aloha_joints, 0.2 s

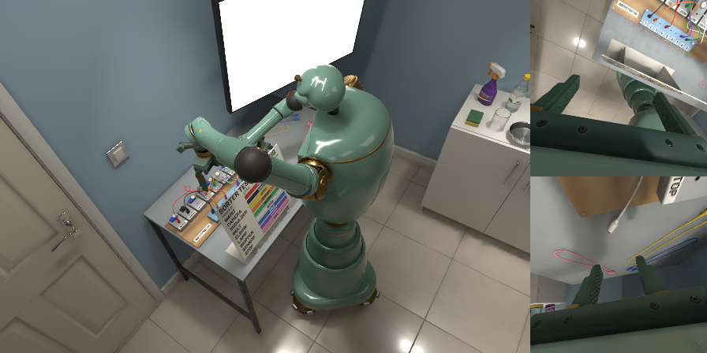R joints 62 19 -92 72 101 -140 31, 446 -240 107, -9 -66 -74, 99 -15 1, 50. L joints -9 145 20 113 164 -84 55, 379 288 499, 0 0 -100, 0 -100 0, 110. Torso joints 416. Base. Camera -207 951 1487, 32 -56 -77, -91 -39 -10
[-0.160, 2.525, 0.345, 1.980, 2.863, -1.460, 0.959, 1.00, 1.076, 0.328, -1.600, 1.252, 1.755, -2.436, 0.542, 0.46, 0.416, 0.000, 0.000, 0.000]

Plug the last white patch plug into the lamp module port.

[-0.161, 2.525, 0.345, 1.979, 2.864, -1.460, 0.959, 1.00, 1.016, 0.204, -1.642, 1.026, 1.641, -2.405, 0.444, 0.46, 0.416, 0.000, 0.000, 0.000]
